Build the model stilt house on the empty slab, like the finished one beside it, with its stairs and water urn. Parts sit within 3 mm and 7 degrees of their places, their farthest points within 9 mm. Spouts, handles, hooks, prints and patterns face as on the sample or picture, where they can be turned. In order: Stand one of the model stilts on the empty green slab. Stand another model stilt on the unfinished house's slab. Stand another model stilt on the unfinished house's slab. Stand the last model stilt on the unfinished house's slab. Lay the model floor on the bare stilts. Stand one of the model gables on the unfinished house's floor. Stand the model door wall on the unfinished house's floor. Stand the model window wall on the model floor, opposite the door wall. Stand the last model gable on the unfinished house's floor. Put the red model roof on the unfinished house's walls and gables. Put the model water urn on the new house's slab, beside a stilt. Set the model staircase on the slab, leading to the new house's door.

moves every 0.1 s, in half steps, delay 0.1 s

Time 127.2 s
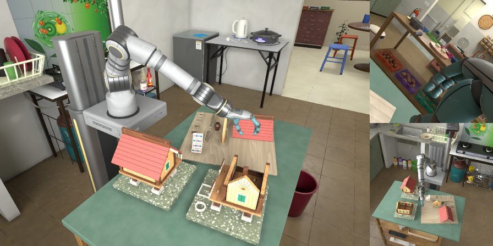C532 R556623425536593502589466468037t512514605i518564606m504564605e448550443

R488506548548484499500
R487508552547484504500
R486510555548484506500
R482512561547484510500
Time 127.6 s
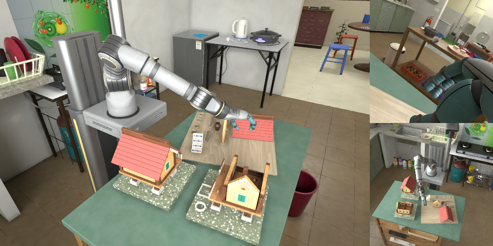C532 R554623434536588530591474468037t512514605i518564606m504564605e444555437

R477512566546484512500
R472516576545486515500e507500502
R466518584542488518500e506496504
R462520584532490515500e497494503
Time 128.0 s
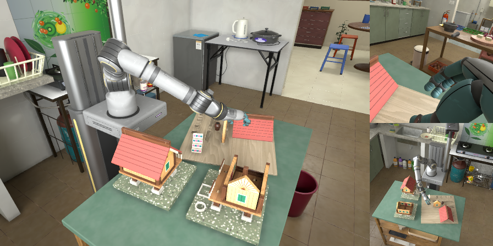C532 R551625446527579555595488471037t512514605i518564606m504564605e444557435

R460518578523494512500
R465516560513496506500
R473512540
R484508522
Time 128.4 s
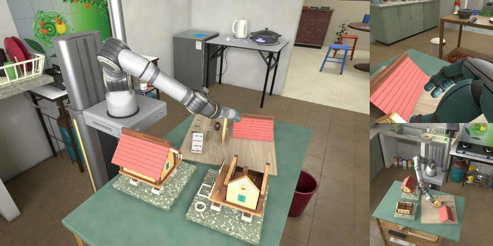C532 R544628460519571568597499474037t512514605i518564606m504564605e443556436

hold
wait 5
R501500497
hold
hold
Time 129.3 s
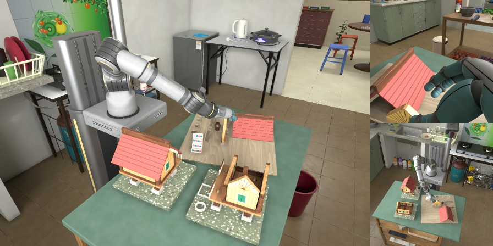C532 R542629463518570569597500475037t512514605i518564606m504564605e442556435

hold
R502518512t500505500i500496500m500497500
R505538523501502502500t500507500i500494500m500495500
R507550534
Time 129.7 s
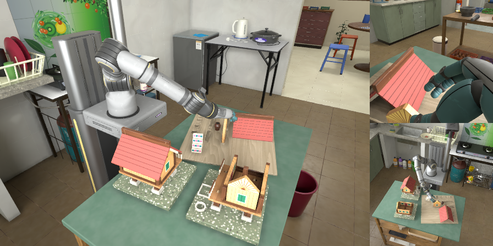C532 R542631463518570569597500475033t512516605i518562606m504563605e442557435

R507552534t500505500i500494500m500495500
R505542528t500501500i500498500m500499500
R505532522t501506499i499495499m500498500
R504518511t500502500i500499500m500498500
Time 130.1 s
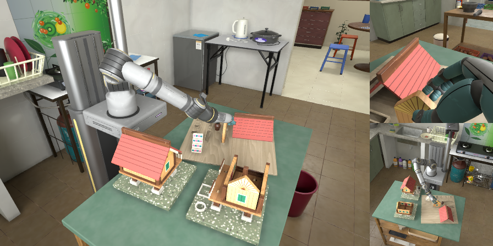C532 R544639469518570569597500474023t513522605i518557606m504558605e445563431

Rt500504499i500496499
Rt500499500i500501500
R500500500
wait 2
Rt500505501i501496501m499496501
hold
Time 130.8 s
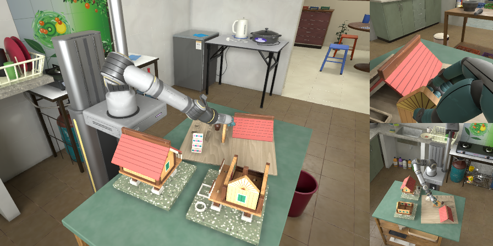C532 R544641470518570569597500474019t513524604i518555605m504556605e446566430

Rt500506500m500496500
Rt500506500i500496500m500495500
Rt500505499i499496500m500495499
Ri499496499m500495499
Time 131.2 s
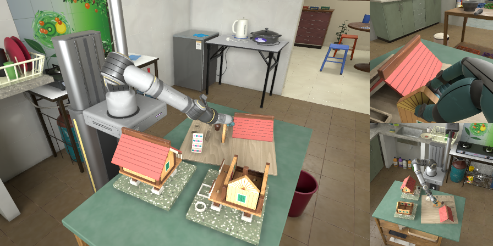C532 R544641470518570569597500474010t513529605i519552606m503552606e446566430

Rt500505499i499495499m500494499
Rt500508498i500494499
Rt501511497m501495498
Rt500512497
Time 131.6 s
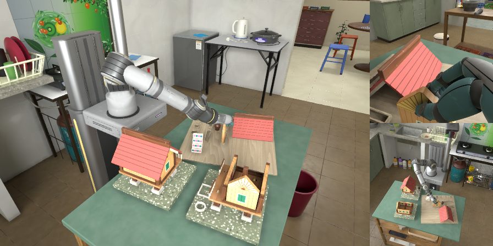C532 R544641470518570569597500474006t513530605i518549606m503548606e446566430

Rt500513496
Ri499495498m500495498
hold
hold
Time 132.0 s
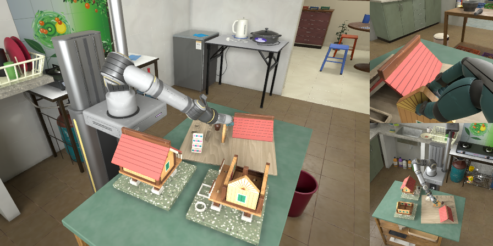C532 R544641470518570569597500474005t513531605i518549607m504549606e446566430

R501482496
R501466489
R504448465500508500500
R506442439502516499500
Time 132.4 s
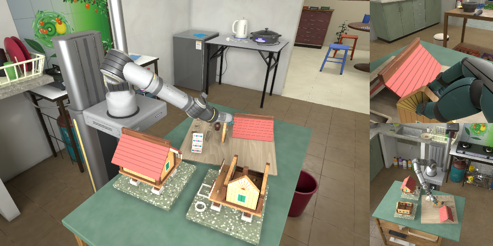C532 R544638469518570569597500474005t513531605i518549606m503549607e446564431

R505442423502528499500
R503446419500540500500
R502450428500546500500
R502454434500550500500
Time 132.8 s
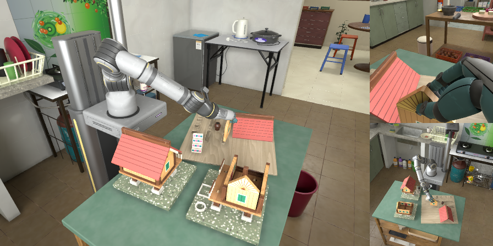C532 R545628457530570565591500458005t513531605i518549606m503549607e441557435

R504456440500550500500
R504458442500550500500
R502458442500550500500
R502458442500550500500
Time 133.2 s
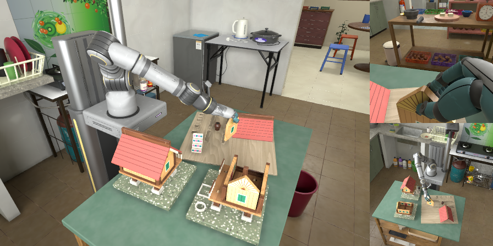C532 R546621446547570554575501434005t513531605i518549606m503549607e436552437

R502458442500550500500
R505458444500550500500e502472531
R505458444500550500500
R505456444500550500500
